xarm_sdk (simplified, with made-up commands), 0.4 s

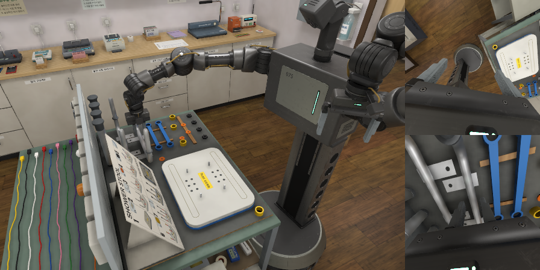R 627 -516 76, 0 0 -100, -99 15 0, 34. L 301 280 437, 0 0 -100, 65 -76 0, 110. Base. Camera 937 553 876, -43 -67 -61, -84 54 -1
right.set_servo_cartesian([627.2, -516.3, 75.7, -179.8, 0.1, -98.7])
right.set_gripper_position(260)
left.set_servo_cartesian([301.3, 279.9, 436.6, -180.0, 0.2, 40.2])
left.set_gripper_position(850)
base.move(0.0, 0.0, 0.0)

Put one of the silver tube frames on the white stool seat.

right.set_servo_cartesian([629.3, -515.0, 57.4, -179.7, 0.1, -98.7])
left.set_servo_cartesian([301.7, 280.1, 436.7, -179.9, 0.1, 40.1])
